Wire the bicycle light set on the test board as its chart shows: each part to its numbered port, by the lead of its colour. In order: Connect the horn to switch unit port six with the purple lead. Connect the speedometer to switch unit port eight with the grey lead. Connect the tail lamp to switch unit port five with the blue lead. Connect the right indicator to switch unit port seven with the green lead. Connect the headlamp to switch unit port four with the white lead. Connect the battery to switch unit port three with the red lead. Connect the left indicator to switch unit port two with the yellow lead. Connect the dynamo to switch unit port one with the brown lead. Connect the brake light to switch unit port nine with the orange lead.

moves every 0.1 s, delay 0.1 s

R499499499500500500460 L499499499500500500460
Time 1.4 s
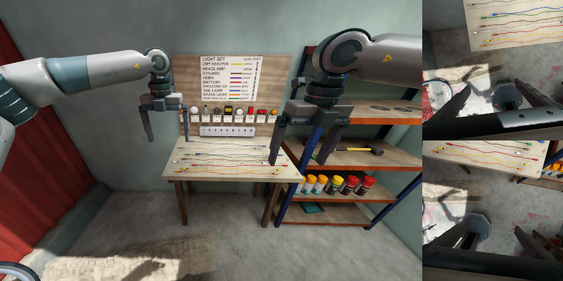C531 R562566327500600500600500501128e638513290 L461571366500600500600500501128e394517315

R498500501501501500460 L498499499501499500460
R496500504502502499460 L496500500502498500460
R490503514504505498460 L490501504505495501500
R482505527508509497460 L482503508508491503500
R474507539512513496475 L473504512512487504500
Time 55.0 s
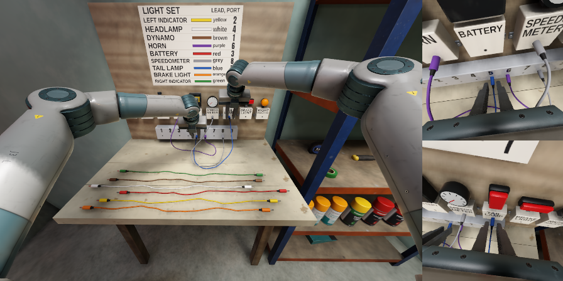C531 R526568420501582558600500498022e587514323 L481596417500582557600500499022e414529327

R520486453500518500500 L497460438500499500500
R525498464499523500500e505483489 L490459438499496500500e478465477
R528508474499525500500 L479462443499491500500
R528513480499526500500 L465469455499484500500
R528516480499526500500 L454478468499479500500
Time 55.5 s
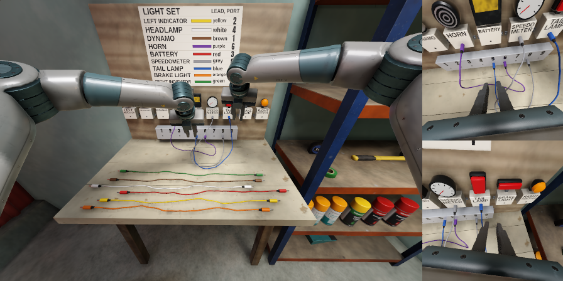C531 R534565406516582556596500473022e592505318 L477581395498581558600500505022e404516319

R527517479500527500500 L447487482499476501500
R526517478500527500500 L444493490499474501500
R524517476500527500500 L444496493499473500500
R523516474500526500500 L444497494499473500500e490495492
R521516471500526500500 L445498492500473500500
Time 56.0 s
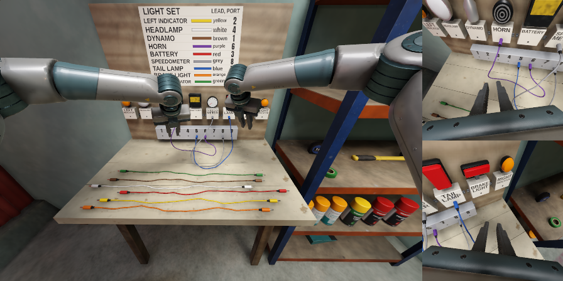C531 R545572398534582546580501440022e591505318 L457576389479582553593499537022e397510313

R520516469499526499500 L447498490500474501500
R518517467499526499500 L448498488500474501500
R516517466499526500500e491502504 L450498486500474501500
R514517465500526500500 L451498484500473501500
R512517464500527500500 L453498482500473500500
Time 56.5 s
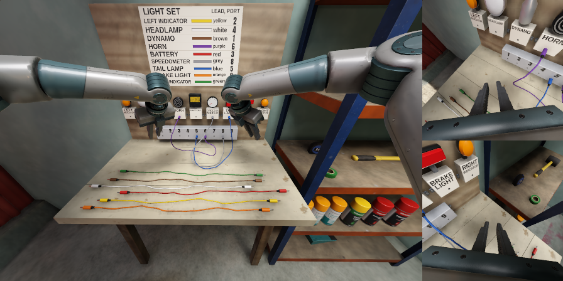C531 R552579386548582531555500416022e589505318 L436576385462582543574500567022e392509309

R510518462500527500500 L455498480500473500500
R507521461500527500500 L458498479500474500500
R505526461500526500500 L460499478500474501500
R503532461499526500500 L462501477499474501500
R500535463499524500500 L464509476500473501500e494504498
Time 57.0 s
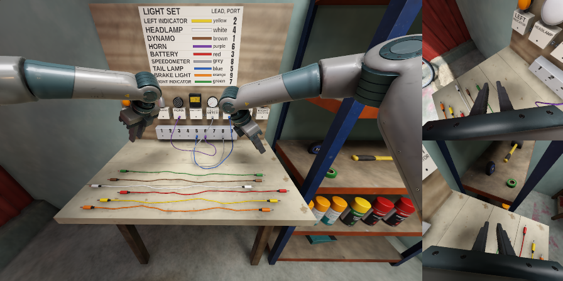C531 R555587371556582513521501402022e588507320 L419576377449582526546499589022e388509306

R499535466499522500500 L467519475500474500500
R498529475500516500500 L469529474500474500500
R499521484500510500500 L473536474500476500500
R499513492 L480540479500481501500
L487541485500487501500
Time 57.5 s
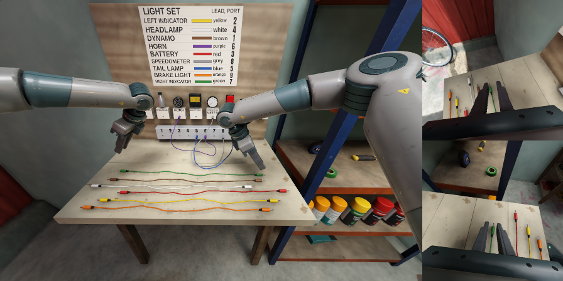C531 R555599361557582499497500400022e586513323 L406585368444582508513499599022e383513305

L493539491499492500500
L497534496
R501499499 L500524498
L501514499
hold
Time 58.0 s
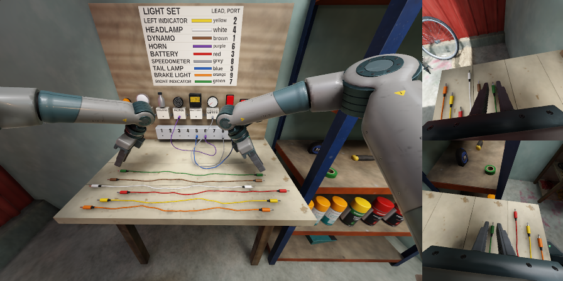C531 R555600360557582498496500400022e586514324 L403599365443582501503500600022e382521308

hold
hold
hold
R500505499e495501502 L502505499
R499511498500501500500e494505504 L504511499
R498519498 L506518499500499501500
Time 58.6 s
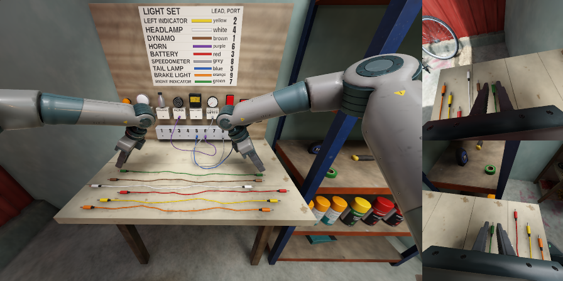C531 R555601360557582498496500400022e586514324 L404601365443582501503500600022e382522309

R498523498500502500500 L506522499
R499522498 L505521499501499500500e507509509
R500518498 L503518499
R500511498 L502511498
hold
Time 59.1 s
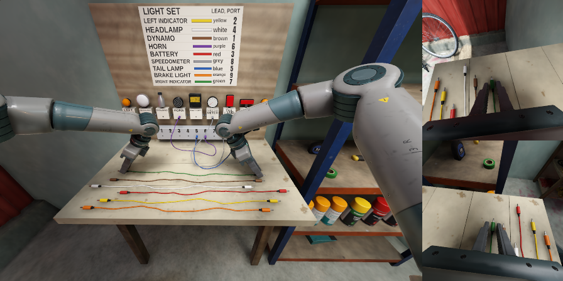C531 R554609360557582497494500400022e584518326 L405609365443582501502500600022e383525311

L501501499500500500500
R500500499500500500478 L501499499500500500478
hold
hold
R501499499
